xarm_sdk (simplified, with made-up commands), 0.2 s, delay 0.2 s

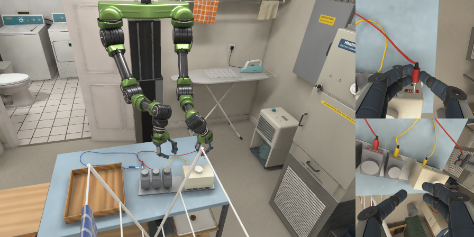R 703 9 1075, 15 41 -90, -37 87 34, 27, tips 0 -22 145, 12 21 147, -12 21 146. L 634 225 981, 0 0 -100, 13 99 0, 7, tips 0 15 145, 12 -10 146, -12 -10 146. Base. Camera 1575 -203 1889, -80 23 -55, 25 97 4
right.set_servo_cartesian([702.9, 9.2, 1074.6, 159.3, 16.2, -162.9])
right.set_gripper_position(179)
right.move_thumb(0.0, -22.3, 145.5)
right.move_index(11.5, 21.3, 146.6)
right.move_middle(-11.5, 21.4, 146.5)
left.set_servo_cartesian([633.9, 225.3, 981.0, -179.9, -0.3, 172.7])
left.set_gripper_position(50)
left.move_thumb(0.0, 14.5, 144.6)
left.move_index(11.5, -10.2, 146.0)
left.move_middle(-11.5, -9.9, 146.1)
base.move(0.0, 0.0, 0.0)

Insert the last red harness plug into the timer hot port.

right.set_servo_cartesian([702.5, 9.3, 1028.4, 159.3, 16.2, -162.8])
right.set_gripper_position(178)
right.move_thumb(0.0, -22.2, 145.1)
right.move_index(11.5, 21.2, 146.6)
right.move_middle(-11.5, 21.9, 146.7)
left.set_servo_cartesian([633.5, 225.4, 935.0, -179.9, -0.2, 172.6])
left.set_gripper_position(0)
left.move_thumb(0.0, -3.3, 137.0)
left.move_index(11.5, 4.1, 139.4)
left.move_middle(-11.5, 5.3, 139.2)
base.move(0.0, 0.1, 0.0)
